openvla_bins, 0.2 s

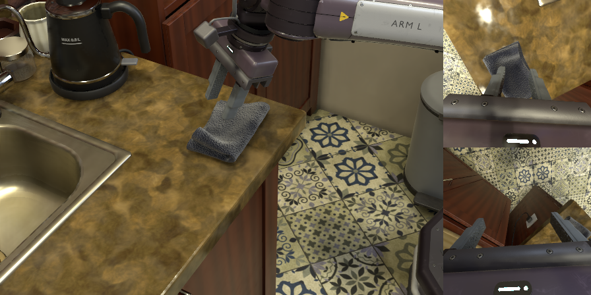R 139 -405 1099, 4 74 67, 24 64 -73, 110. L 0 -72 986, -30 70 64, -53 -68 50, 39. Camera 1490, -5 -74 -67

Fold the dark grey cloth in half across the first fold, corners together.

128 128 128 128 128 128 255 123 130 125 109 144 159 79
